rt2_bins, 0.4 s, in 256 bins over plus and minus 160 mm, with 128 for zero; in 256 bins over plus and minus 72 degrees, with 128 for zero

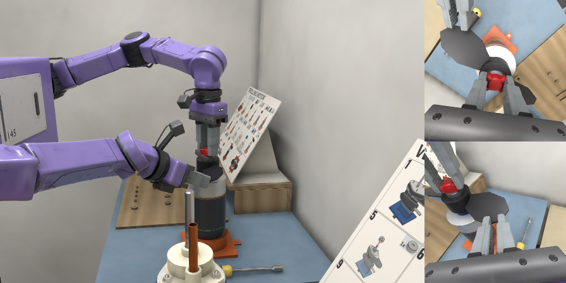R 549 -49 234, 65 60 -47, 68 -73 0, 12. L 559 61 276, 0 0 -100, -69 73 0, 30. Base. Camera 598 -827 535, -3 97 -26, 100 3 0

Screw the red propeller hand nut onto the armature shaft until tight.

0 128 128 128 128 128 128 222 128 128 128 128 128 128 254 128 128 128
